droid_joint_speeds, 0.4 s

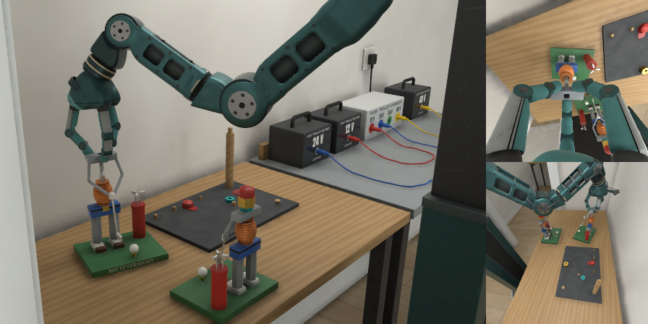R joints -26 38 84 13 -87 168, 541 266 219, -8 2 -100, -73 -69 5, 25, tips 0 -18 151, 16 9 150, -22 12 153. Torso joints 753. Camera -384 936 606, 60 -72 -34, -77 -64 2

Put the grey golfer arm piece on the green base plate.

[0.00, -0.07, -0.12, 0.00, 0.19, -0.05, 0.93, 0.000, 0.000, 0.000, 0.000, 0.000, 0.000, 0.000, 0.000, 0.000, 0.000]
